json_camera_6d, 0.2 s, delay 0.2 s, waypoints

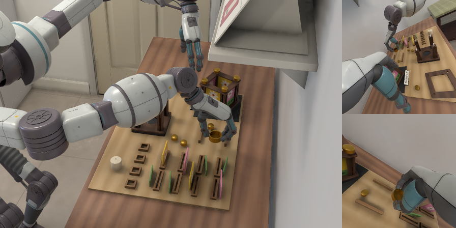R 150 67 1580, 1 77 63, 98 12 -16, 37, tips 21 30 153, 33 87 155, 9 88 154. L 69 -216 1793, -1 79 61, -28 -59 76, 119, tips 21 14 152, 30 -130 154, 6 -130 154. Base. Camera 1114, 0 -78 -62
{"right": {"position": [0.150, 0.067, 1.580], "rotation": [0.205, -0.621, 0.757, 0.979, 0.125, -0.163], "gripper": 0.037, "thumb": [0.021, 0.030, 0.153], "index": [0.033, 0.087, 0.155], "middle": [0.009, 0.088, 0.154]}, "left": {"position": [0.069, -0.216, 1.793], "rotation": [-0.960, 0.161, -0.228, -0.279, -0.589, 0.758], "gripper": 0.119, "thumb": [0.021, 0.014, 0.152], "index": [0.030, -0.130, 0.154], "middle": [0.006, -0.130, 0.154]}, "base": [0.000, 0.000, 0.000]}

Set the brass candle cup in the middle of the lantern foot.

{"right": {"position": [0.076, 0.005, 1.588], "rotation": [0.204, -0.621, 0.757, 0.979, 0.128, -0.159], "gripper": 0.022, "thumb": [0.022, 0.042, 0.151], "index": [0.033, 0.080, 0.153], "middle": [0.008, 0.083, 0.152]}, "left": {"position": [0.068, -0.217, 1.793], "rotation": [-0.959, 0.159, -0.235, -0.283, -0.589, 0.757], "gripper": 0.119, "thumb": [0.021, 0.014, 0.152], "index": [0.030, -0.130, 0.154], "middle": [0.006, -0.130, 0.154]}, "base": [0.000, 0.000, 0.000]}
